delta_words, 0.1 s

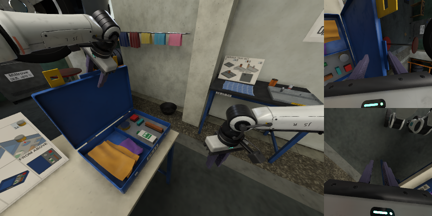R 218 461 228, 0 100 0, -99 0 -17, 32. L -311 188 485, -58 73 36, -63 -68 38, 65. Base. Camera 559, 0 59 80, 100 0 0

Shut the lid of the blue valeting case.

R right 0 L right 46 down 1 near 29 tipnear 1 tipright 3 close 1 B500500500
